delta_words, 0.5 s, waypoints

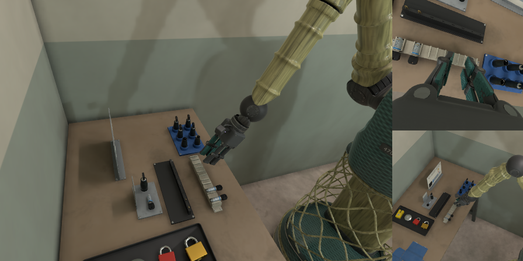R 99 594 621, -51 86 -9, -30 -8 95, 27. Base. Camera 676, 5 61 79, 100 -9 0

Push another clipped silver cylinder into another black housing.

R right 62 down 17 near 85 tipnear 14 ccw 4 tipleft 26 B500500500
